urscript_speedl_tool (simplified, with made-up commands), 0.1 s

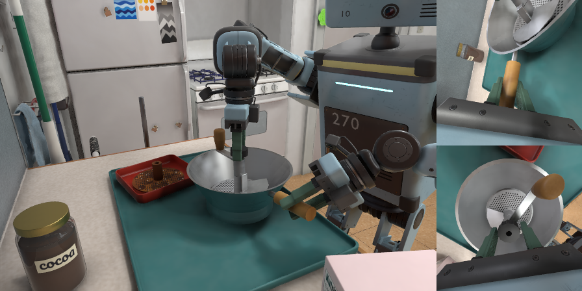R 41 285 666, -1 100 0, 22 1 98, 48. L 132 337 500, -81 58 8, 58 78 23, 27. Base. Camera 439, -1 37 93, 100 3 0

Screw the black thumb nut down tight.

right: speedl(in_tool([0.000, 0.000, 0.000, 0.01, -0.03, -2.12]), a=5)
right: rq_move(144)
left: speedl(in_tool([0.000, 0.000, 0.000, 0.00, 0.00, 0.00]), a=5)
left: rq_move(255)
set_base([0.000, 0.000, 0.00])
